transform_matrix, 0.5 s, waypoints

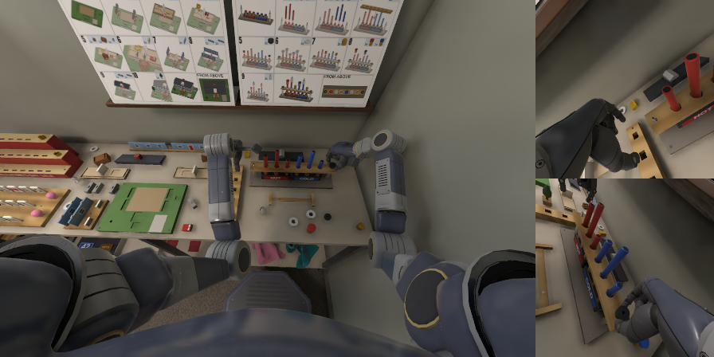R 573 -253 115, 1 1 -100, 77 64 1, 11, tips 15 29 124, 15 65 125, 7 45 63, -10 42 56, -22 42 51. L 564 134 133, 0 0 -100, -100 -1 0, 39, tips 15 -9 124, 15 -84 126, 6 -43 75, -10 -40 66, -22 -40 59. Base. Camera 105 1 700, 56 2 -83, 3 -100 0
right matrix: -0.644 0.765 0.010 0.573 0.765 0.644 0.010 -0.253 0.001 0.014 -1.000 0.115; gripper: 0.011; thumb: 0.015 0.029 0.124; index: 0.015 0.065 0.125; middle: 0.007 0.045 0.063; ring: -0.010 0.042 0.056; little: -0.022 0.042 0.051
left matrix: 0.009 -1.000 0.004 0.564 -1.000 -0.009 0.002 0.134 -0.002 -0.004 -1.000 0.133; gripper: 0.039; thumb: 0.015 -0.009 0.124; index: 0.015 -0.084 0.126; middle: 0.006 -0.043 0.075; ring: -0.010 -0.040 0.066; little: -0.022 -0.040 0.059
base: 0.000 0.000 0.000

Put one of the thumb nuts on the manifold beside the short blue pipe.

right matrix: -0.273 0.962 0.013 0.573 0.962 0.273 0.006 -0.253 0.003 0.014 -1.000 0.111; gripper: 0.000; thumb: 0.019 0.060 0.111; index: 0.021 0.034 0.112; ring: -0.010 0.043 0.056; little: -0.021 0.042 0.051
left matrix: 0.009 -1.000 0.004 0.564 -1.000 -0.009 0.003 0.134 -0.003 -0.004 -1.000 0.134; gripper: 0.040; middle: 0.006 -0.043 0.074; ring: -0.010 -0.041 0.066; little: -0.021 -0.040 0.059
